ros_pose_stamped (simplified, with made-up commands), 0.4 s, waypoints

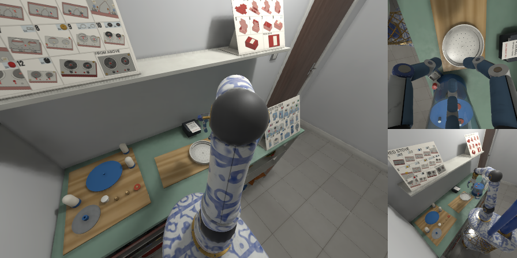R 382 -208 1134, 10 16 -98, 76 -65 -3, 42, tips 0 -29 146, 25 14 147, -25 15 147. Base. Camera 11 110 1622, 63 -36 -69, -50 -87 0
pose: {position: {x: 0.3825, y: -0.2080, z: 1.1339}, orientation: {x: -0.905, y: -0.414, z: -0.082, w: 0.052}}
gripper: {position: 0.0415}
thumb: {thumb_x: 0.0000, thumb_y: -0.0288, thumb_z: 0.1465}
index: {index_x: 0.0249, index_y: 0.0144, index_z: 0.1467}
middle: {middle_x: -0.0248, middle_y: 0.0146, middle_z: 0.1467}
base: {forward: 0.0000, left: 0.0000, turn_left: 0.000}

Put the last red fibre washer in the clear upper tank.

pose: {position: {x: 0.3991, y: -0.0717, z: 1.0747}, orientation: {x: -0.856, y: -0.512, z: -0.062, w: 0.029}}
index: {index_x: 0.0249, index_y: 0.0145, index_z: 0.1466}
middle: {middle_x: -0.0248, middle_y: 0.0147, middle_z: 0.1467}
base: {forward: -0.0001, left: 0.0000, turn_left: 0.000}
